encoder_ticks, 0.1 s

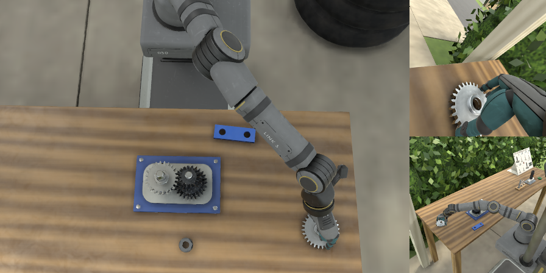R joints -17 78 49 39 -70 44 35, 626 357 11, 0 0 -100, 93 38 0, 52, tips 13 -3 104, 12 85 105, 5 38 53. Torso joints 533. Base. Camera 708 86 1035, -28 -1 -96, -3 100 0
1855,2932,2609,2487,1251,2546,2441,52,13,-3,104,12,85,105,5,38,53,533,0,0,2048

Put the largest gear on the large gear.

1855,2920,2614,2484,1259,2560,2431,36,14,30,102,14,55,107,5,38,53,534,0,0,2048
